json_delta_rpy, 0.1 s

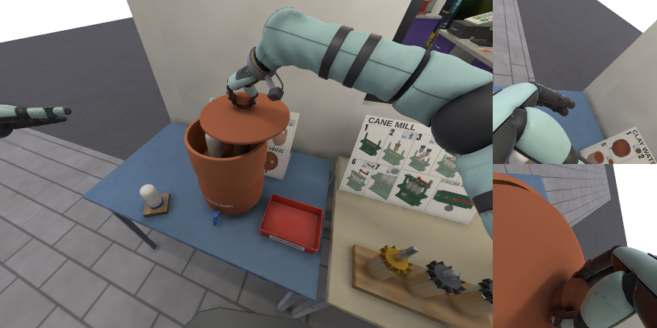R 604 84 419, 43 -7 -90, 15 99 0, 24, tips 14 20 104, 17 56 105, 3 56 105. L 396 387 491, 81 -52 -26, -42 -83 36, 81, tips 13 10 103, 18 -89 104, 3 -89 105. Base. Head 8 38. Camera 153 15 654, 69 10 -72, 13 -99 -2

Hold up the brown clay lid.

{"right": {"position": {"x": 6.4, "y": -19.6, "z": -0.2}, "grip": 0.11}}
